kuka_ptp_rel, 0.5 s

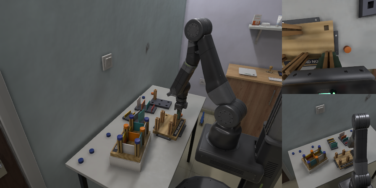R joints 18 40 119 0 21 -18, 345 -161 46, 0 0 -100, -1 -100 0, 23. Torso joints 463. Base. Camera 121 838 747, 41 -78 -47, -89 -46 1

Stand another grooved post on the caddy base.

PTP_REL {A1 -0.04, A2 1.40, A3 -0.06, A4 -0.02, A5 -1.36, A6 0.05}
GRIP(0.0)
SET_torso({t1 -0.9})
